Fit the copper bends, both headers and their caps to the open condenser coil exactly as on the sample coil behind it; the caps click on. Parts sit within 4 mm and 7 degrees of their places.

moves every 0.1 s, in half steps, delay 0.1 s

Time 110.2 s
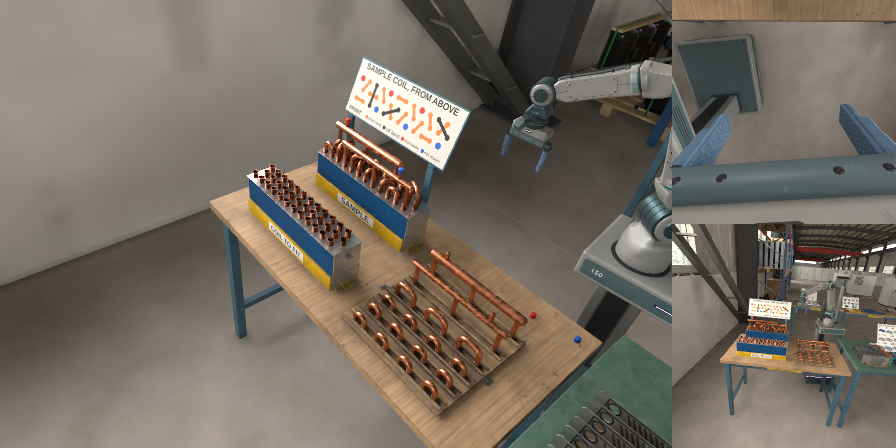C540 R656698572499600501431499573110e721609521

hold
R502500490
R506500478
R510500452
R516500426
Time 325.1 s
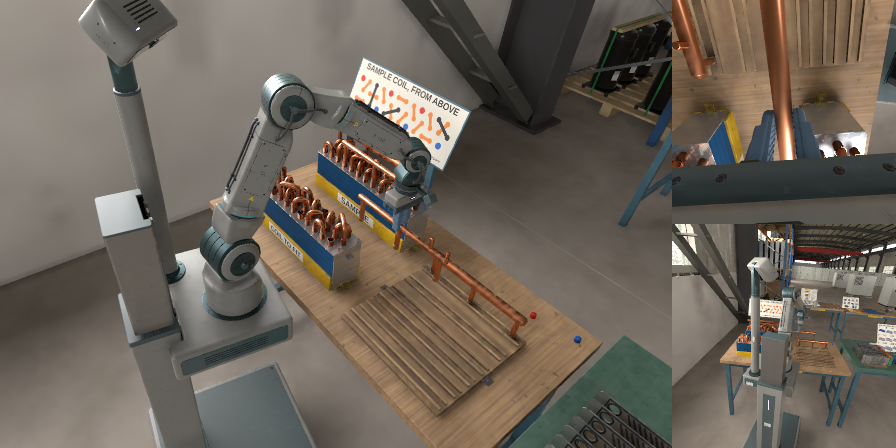C540 R554713507501600500421501438017e479614483

R407446551
R409446550
R407452551
R404460555498500501500
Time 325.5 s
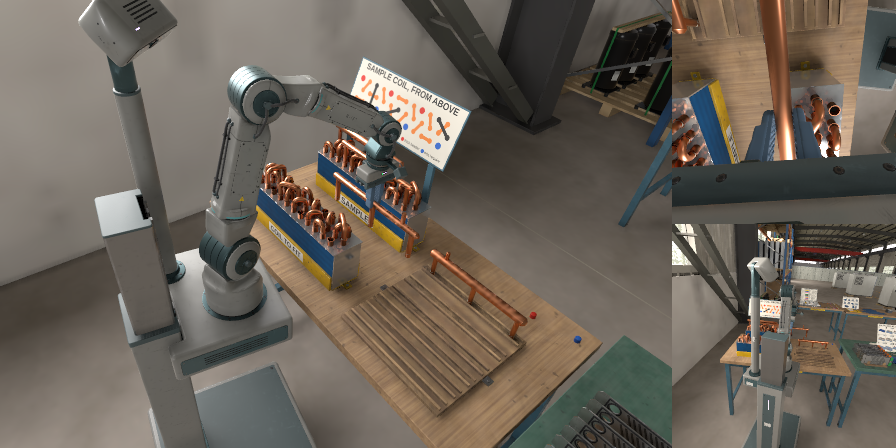C540 R535702517501600500421501438017e465609476

R400472556
R398480557
R398488555
R398496557
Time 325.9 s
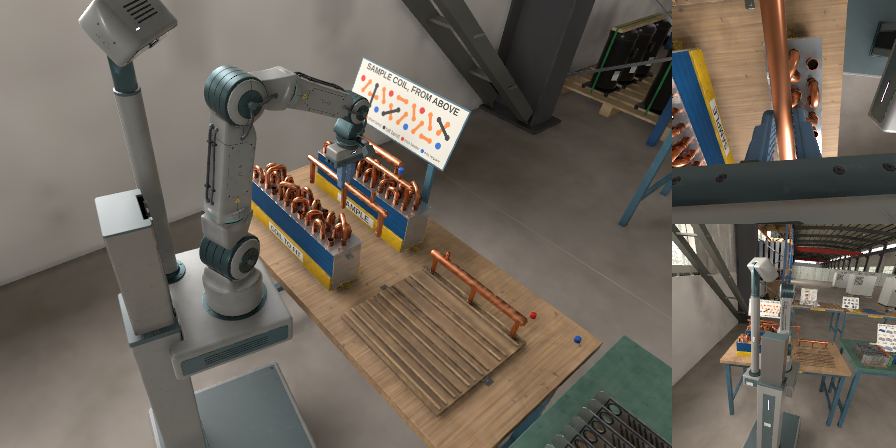C540 R515696528501600499421500438017e457607470

R400512556
R404524555
R421534543
R442544532
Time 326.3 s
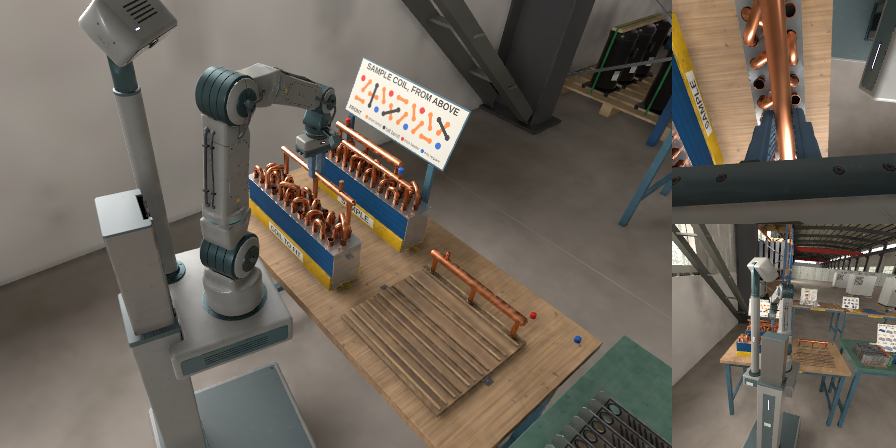C540 R494698540500600500421500438017e453607469

R469556518
R487564506
R500552500
R501534497
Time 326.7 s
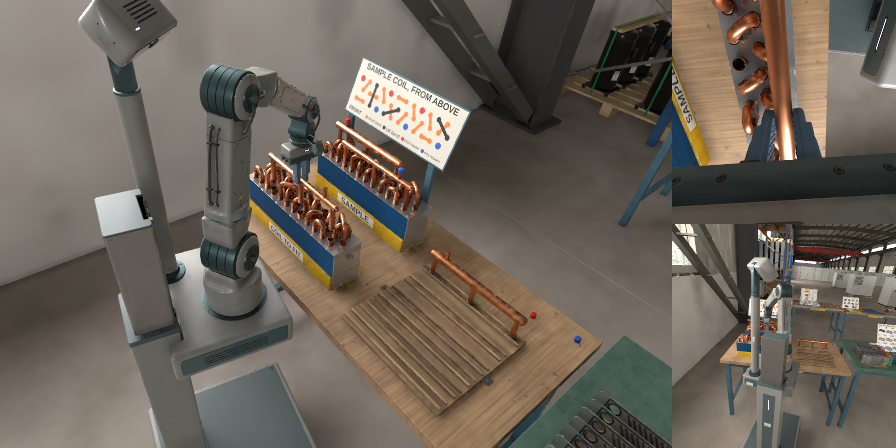C540 R486709544500600500421500438017e454607474

R500516500
hold
hold
R501498497
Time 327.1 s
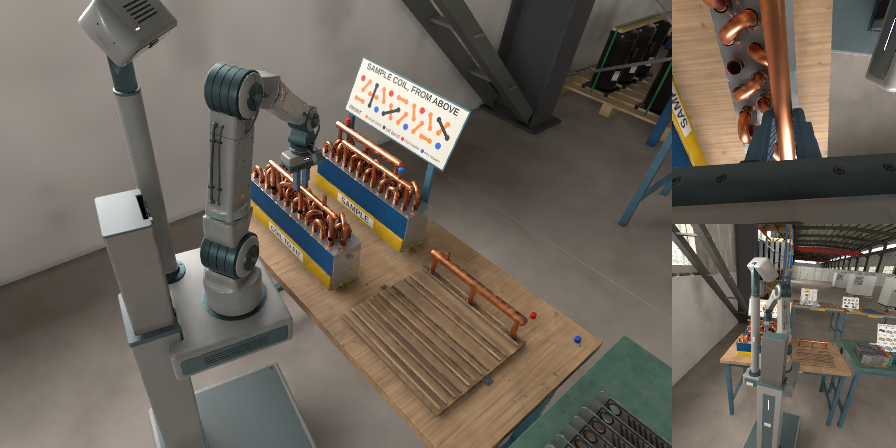C540 R486714544500600500421500438017e456608477

hold
R499506498
R500514500
R500520500
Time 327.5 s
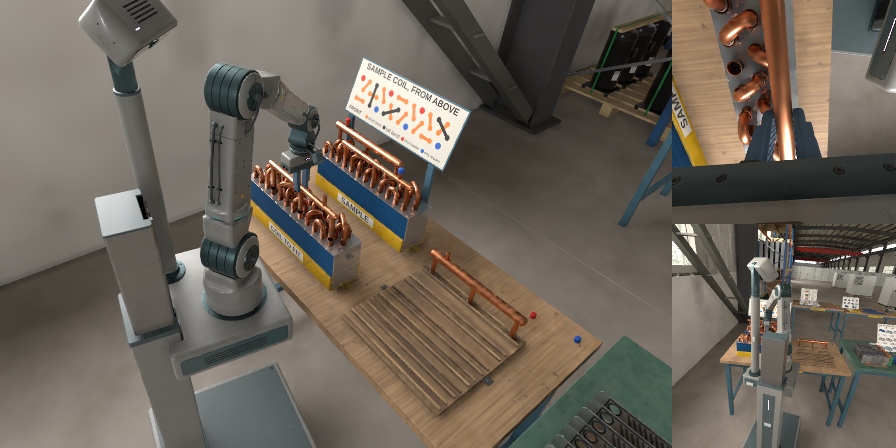C540 R486714544500600500421500438017e456608477

R500522500
R499520498
R499516498
R499508498
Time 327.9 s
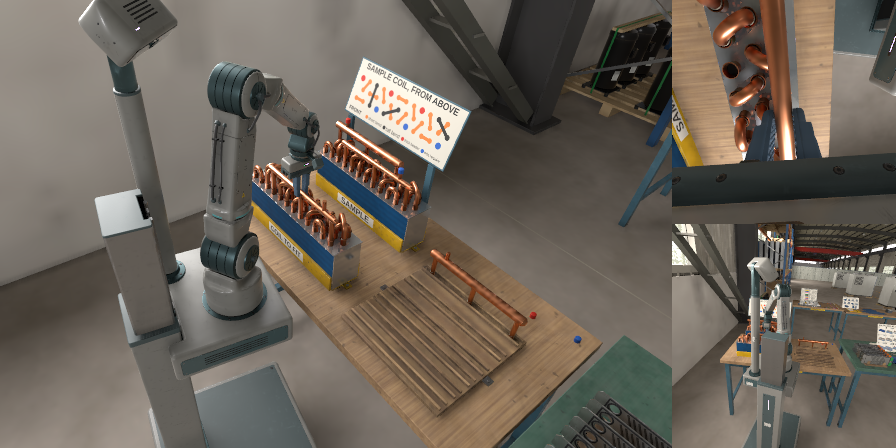C540 R486719544500600500421500438017e457608479

hold
hold
R500498500500500500500
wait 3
R500500500500500500510
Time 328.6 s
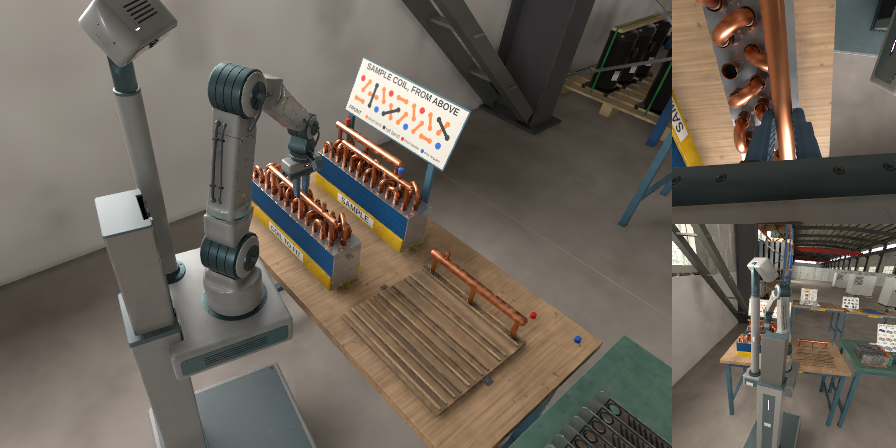C540 R486719544500600500421500438017e457608479

hold
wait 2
R500494500
R500482500
R505460496
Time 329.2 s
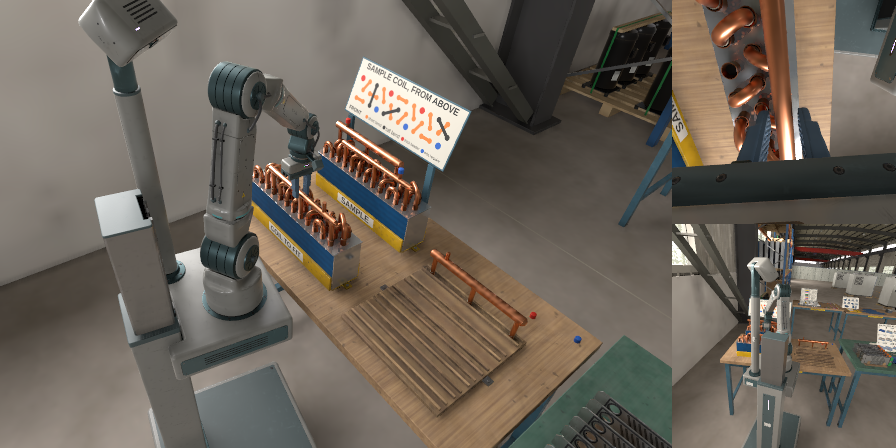C540 R486719544500600500421500438027e457608479

R519434489
R543424479
R574442464
R595468452
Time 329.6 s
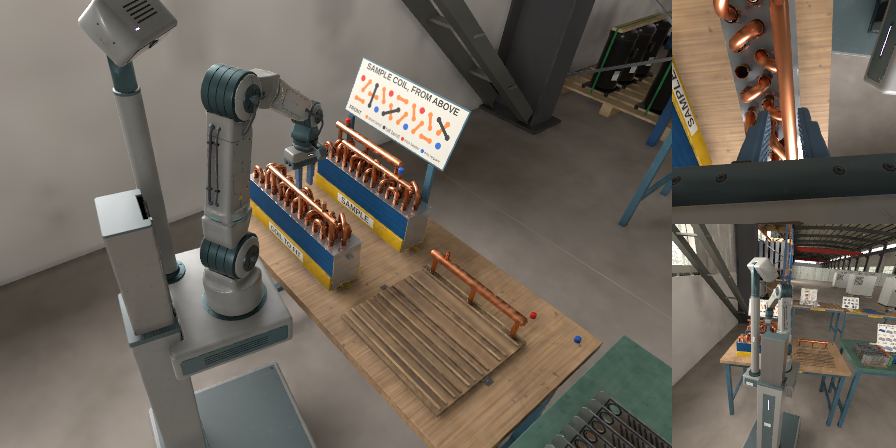C540 R490707542500600501421501438027e455607473

R606490448
R606506448
R604522448
R601538452
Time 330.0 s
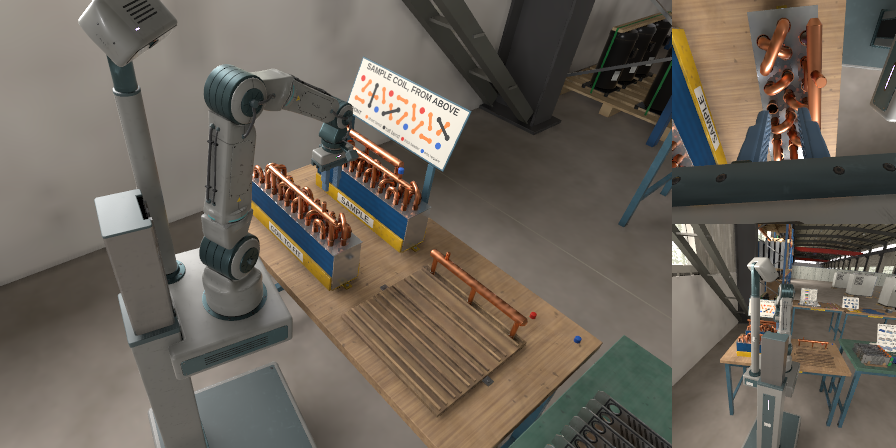C540 R510704532500600501421500438027e458607472

R598550453
R595556452
R595558452
R594558455
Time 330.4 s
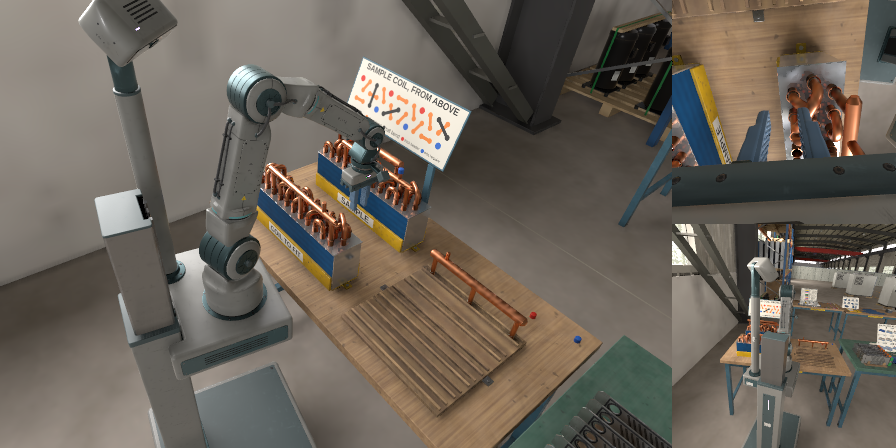C540 R531713522500600500421500438027e468610479

R594560455
R593558453
R595558452
R593558453
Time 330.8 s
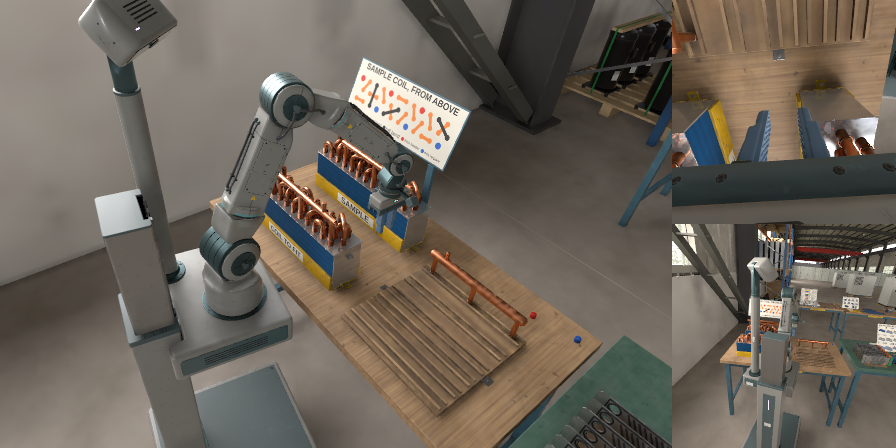C540 R550725513500600500421500438027e483616486

R594560455
R590556457
R581550461
R564540468
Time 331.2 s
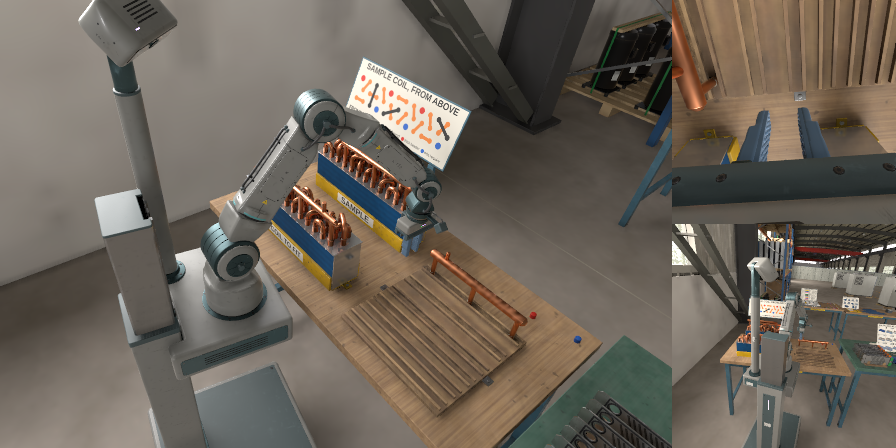C540 R569737503500600500421500438027e500626488

R545528478
R527516486
R511506495
R502500499500500500500
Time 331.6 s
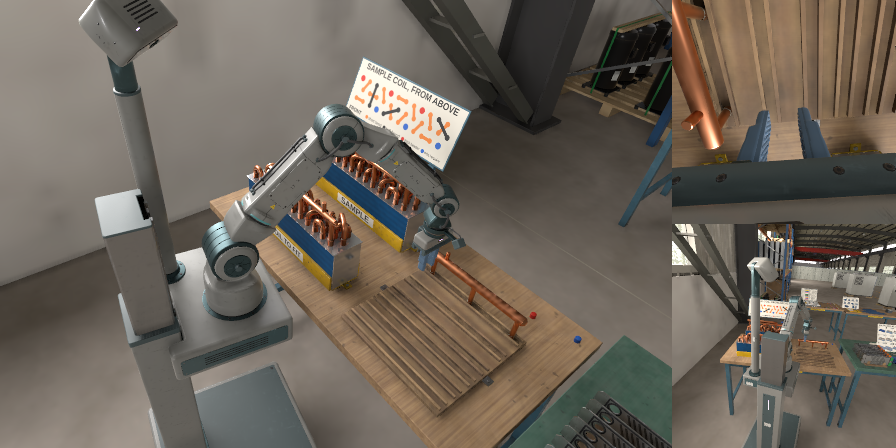C540 R580743498500600500421500438027e509633488

hold
R500500500
R506500498500500500513
R521502498
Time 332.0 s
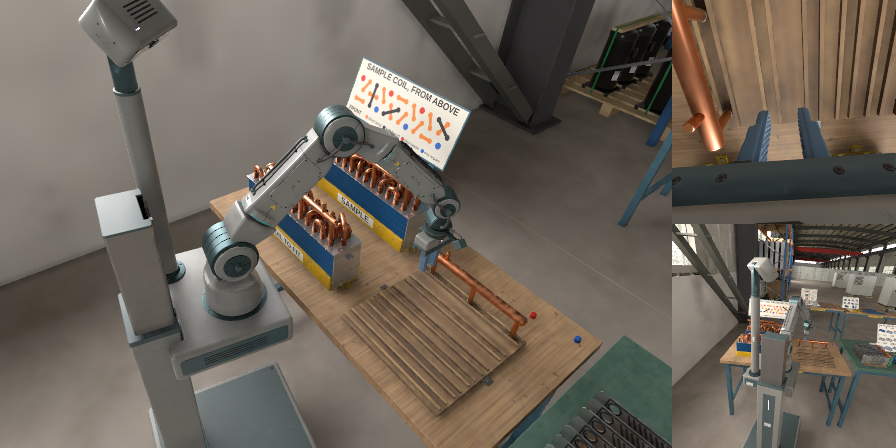C540 R580744498500600500421500438027e509633488

R543502494
R574504490
R597504487
R609506485
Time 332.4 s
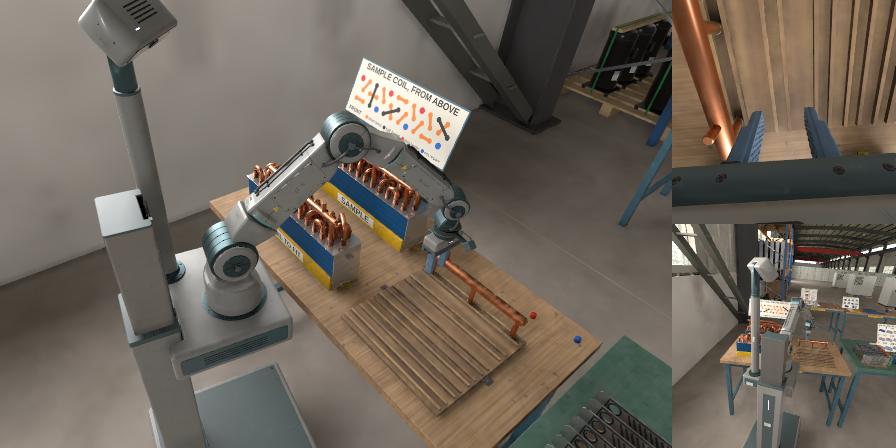C540 R588744497500600500421500438040e515638488

R610508487
R602512489
R583522490
R551544493
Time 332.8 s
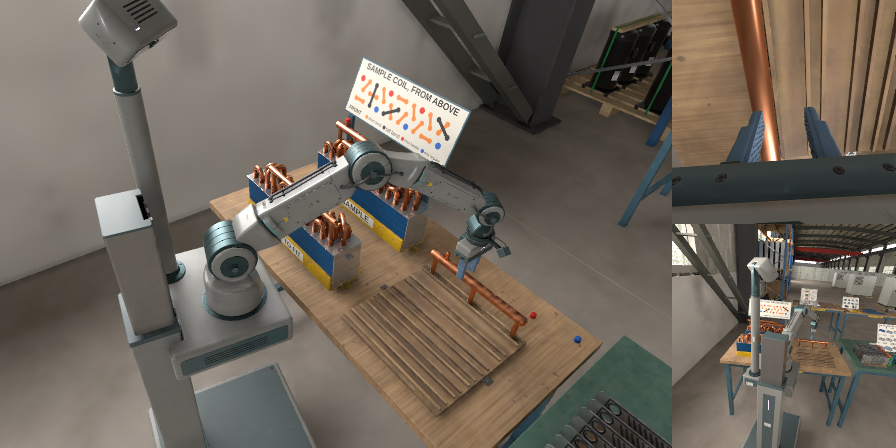C540 R610745494499600500421499438040e529656485

R523554497
R506548499
R503528501
R500512500
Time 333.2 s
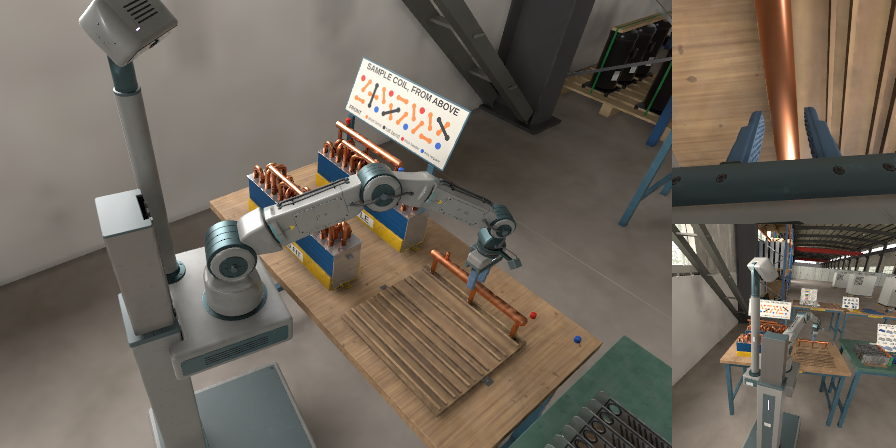C540 R617755493499600500421499438040e535667484

hold
hold
hold
R500500500500500500460
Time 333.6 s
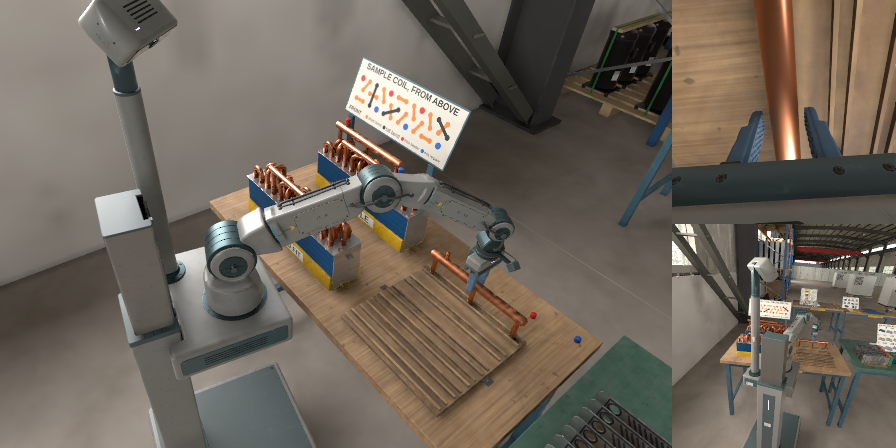C540 R617756493500600500421500438040e535668484

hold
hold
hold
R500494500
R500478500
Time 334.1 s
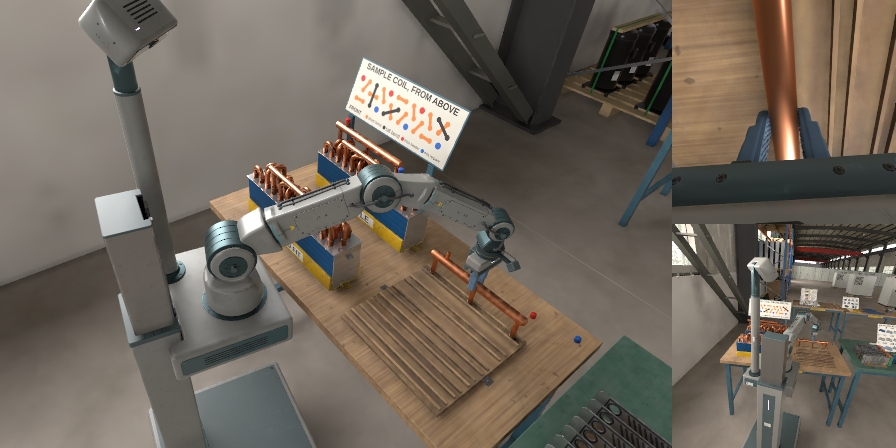C540 R617756493500600500421500438027e535668484

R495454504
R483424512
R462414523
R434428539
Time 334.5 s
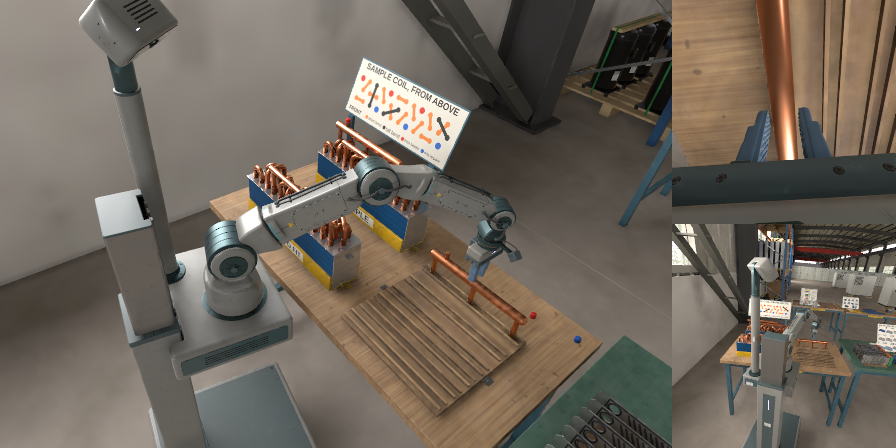C540 R615746495500600500421500438025e533663484

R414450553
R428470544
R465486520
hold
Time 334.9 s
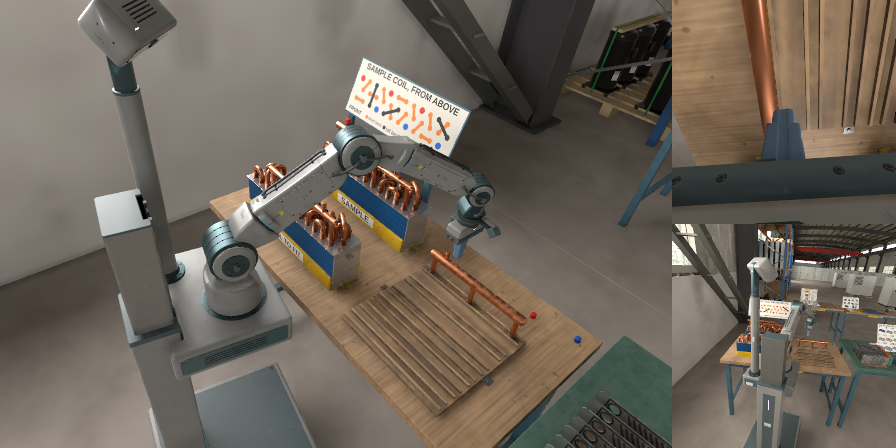C540 R600736504500600500421500438000e521646489

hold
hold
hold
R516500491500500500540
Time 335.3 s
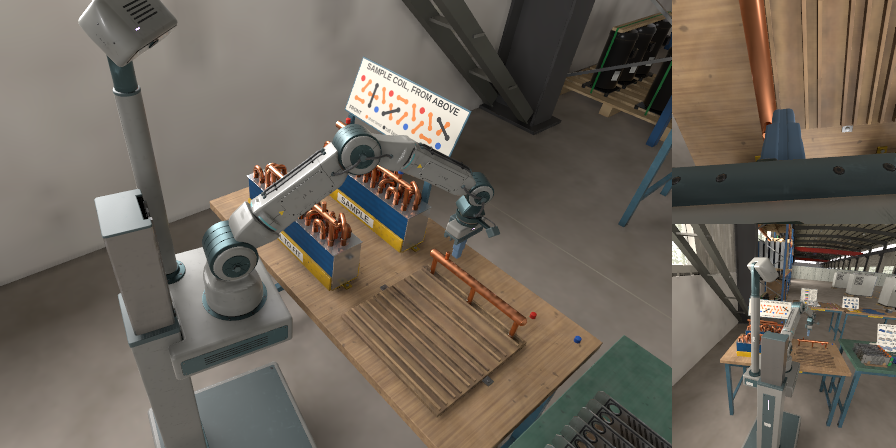C540 R601736503500600500421500438000e520645489

R532500479
R558502464
R574508455
R566532461
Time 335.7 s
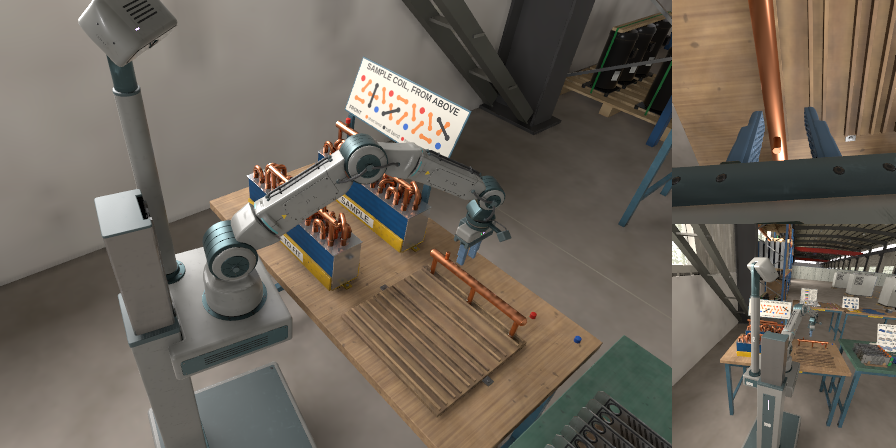C540 R609736498500600500421500438040e524650487

R542560475
R518578490
R507582497
R502566499
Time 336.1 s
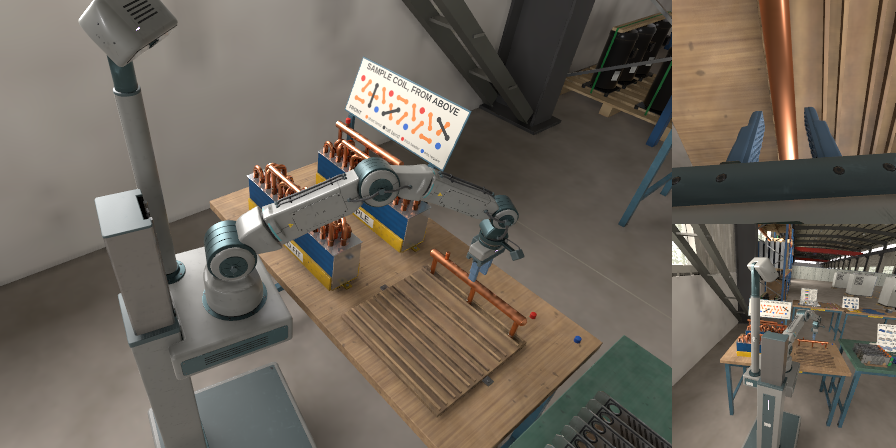C540 R617748494500600500421500438040e533663484

R500542500
R498516501
hold
R500500500
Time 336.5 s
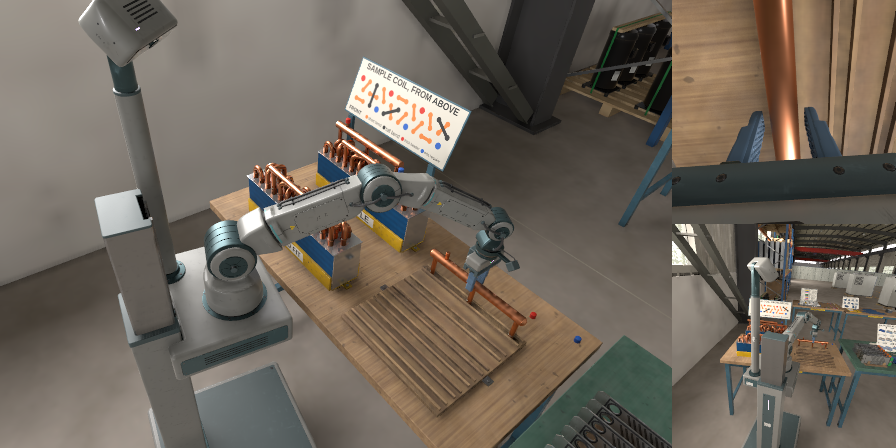C540 R617756494500600500421500438040e535667484

hold
R500500500500500500460
hold
hold
hold
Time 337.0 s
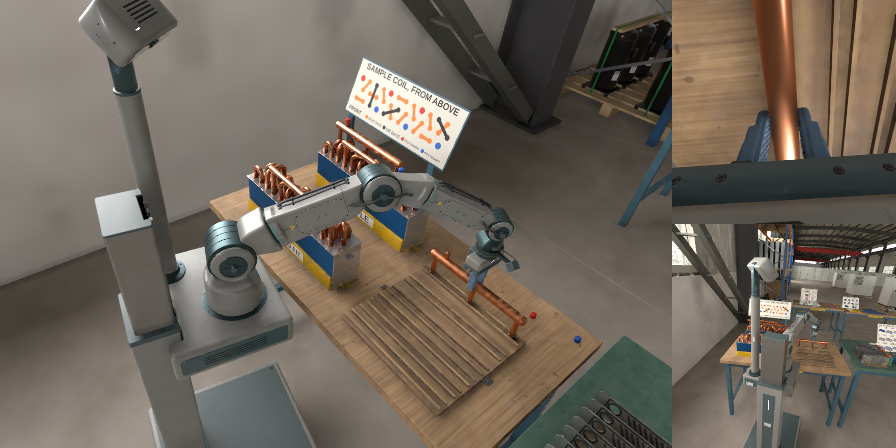C540 R617756494500600500421500438027e535667484

R500496500
R500482500
R498462501
R486432508
R469412518
R442418536
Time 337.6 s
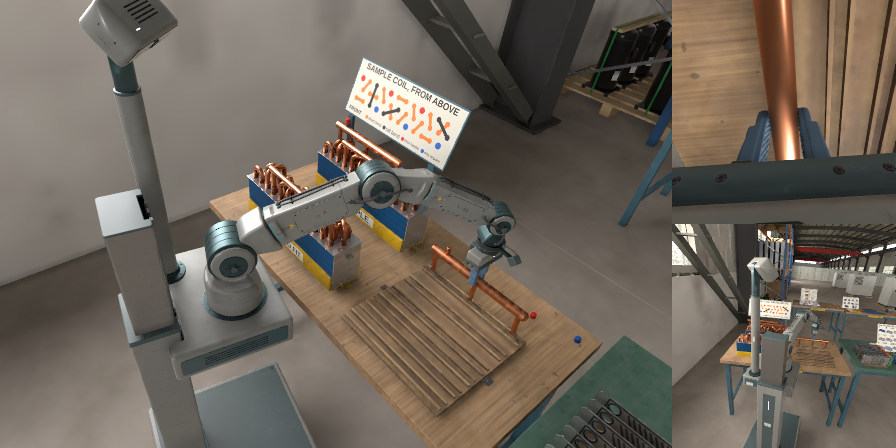C540 R616750494500600500421500438027e533663484

R419440550
R405458558
R403460557
R403460557
